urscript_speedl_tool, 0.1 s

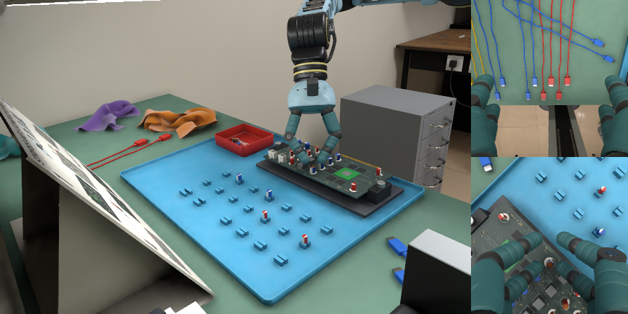R 112 304 606, -5 91 -42, -99 0 13, 14, tips 19 -15 131, 19 15 131, -19 15 131, -19 -15 131. L 303 114 265, 0 100 0, -59 0 81, 112, tips 19 66 131, 19 -66 131, -19 -66 131, -19 66 131. Base. Camera 381, -4 43 90, 100 9 0

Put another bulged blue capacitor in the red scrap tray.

speedl(in_tool([-0.022, -0.003, 0.038, 0.00, 0.00, 0.00]), a=5) # right
rq_move(224) # right
set_thumb([0.000, 0.000, 0.000]) # right
set_index([0.000, 0.000, 0.000]) # right
set_middle([0.000, 0.000, 0.000]) # right
set_ring([0.000, 0.000, 0.000]) # right
speedl(in_tool([0.000, 0.000, 0.000, 0.00, 0.00, 0.00]), a=5) # left
rq_move(0) # left
set_thumb([0.000, 0.000, 0.000]) # left
set_index([0.000, 0.000, 0.000]) # left
set_middle([0.000, 0.000, 0.000]) # left
set_ring([0.000, 0.000, 0.000]) # left
set_base([0.000, 0.000, 0.00])
